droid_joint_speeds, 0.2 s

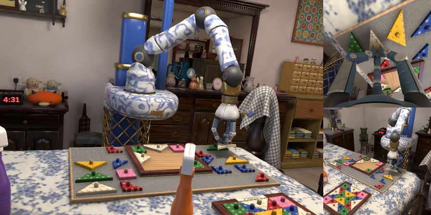R joints -55 49 -34 102 40 40 52, 471 236 75, 1 0 -100, 60 -80 0, 6, tips 0 -11 146, 9 5 145, -9 6 146. Torso joints 470. Base. Camera 1343 -388 388, -91 36 -20, 35 93 10

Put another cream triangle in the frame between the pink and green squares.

[0.43, -0.25, 0.27, 0.22, -0.34, -0.19, -1.27, 1.00, 0.000, 0.000, 0.000, 0.000, 0.000, 0.000, 0.000, 0.000, 0.000, 0.000, 0.000, 0.000, 0.00]
